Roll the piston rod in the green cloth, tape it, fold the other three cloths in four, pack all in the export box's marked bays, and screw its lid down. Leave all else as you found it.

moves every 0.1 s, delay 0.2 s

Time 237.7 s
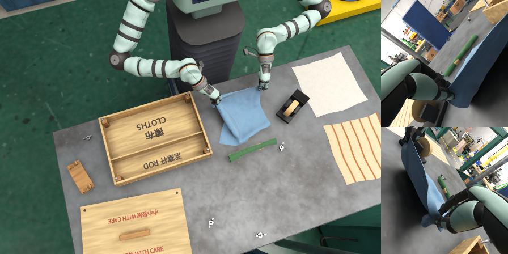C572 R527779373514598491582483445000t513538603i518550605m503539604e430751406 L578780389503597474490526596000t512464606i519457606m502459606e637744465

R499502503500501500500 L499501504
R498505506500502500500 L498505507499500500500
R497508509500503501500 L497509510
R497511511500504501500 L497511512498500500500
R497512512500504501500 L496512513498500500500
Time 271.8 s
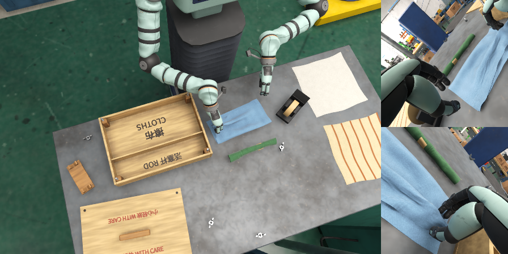C572 R531801353500600500537500407026t513520604i518558605m503559605e458766412 L580782388502597474494526596030t513482604i518439605m504440605e636748469

hold
Rt500504500i500495500m500496500
R499499501500501500500
Rm500496500
Rt500503500i500495500m500496500
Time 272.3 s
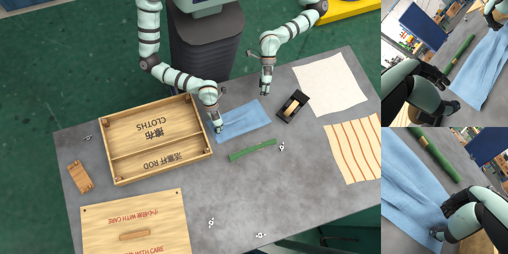C572 R531802353500600500536499407023t513521604i518557605m503557605e458766412 L580782388502597474494526596030t513482604i518439605m504440605e636748469

Rt500503500i500495500m500496500
Ri500495500m500496500
Rt500503500i500495500m500495500
Rt500503500i500495500m500495500
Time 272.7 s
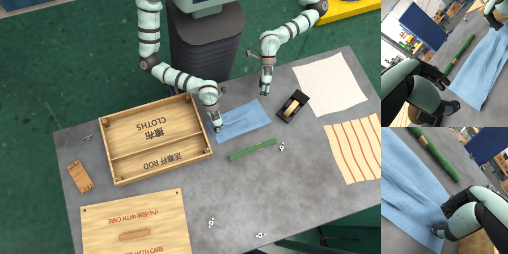C572 R531802353500600500536500407014t513525604i518551605m503552605e458766412 L580782388502597474494526596030t513482604i518439605m504440605e636748469

Rt500503500i500495500m500495500
Rt500503500i500494500m500495500
Rt500504500i500494499m500495500
Ri500494498m500495500
